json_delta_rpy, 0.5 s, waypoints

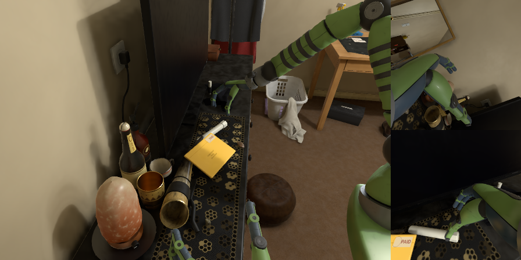R 624 -518 91, 40 43 -81, 79 -61 7, 70, tips 15 -2 145, 23 83 144, 6 83 144. L 564 172 300, 58 -81 12, -81 -58 2, 118, tips 15 27 141, 23 -110 144, 6 -110 144. Camera 545 422 680, 16 -78 -60, -98 -19 -1

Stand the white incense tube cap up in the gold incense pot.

{"right": {"position": {"x": 2.5, "y": 28.5, "z": -16.9}, "rotation": {"roll": 0.0, "pitch": 0.0, "yaw": 0.4}, "grip": 0.51, "thumb": {"thumb_x": 0.0, "thumb_y": 5.0, "thumb_z": 1.0}, "index": {"index_x": 0.0, "index_y": -6.7, "index_z": 0.0}, "middle": {"middle_x": 0.0, "middle_y": -6.7, "middle_z": 0.0}}, "left": {"position": {"x": 0.1, "y": 0.1, "z": -0.1}, "rotation": {"roll": 0.0, "pitch": -0.1, "yaw": 0.0}}}
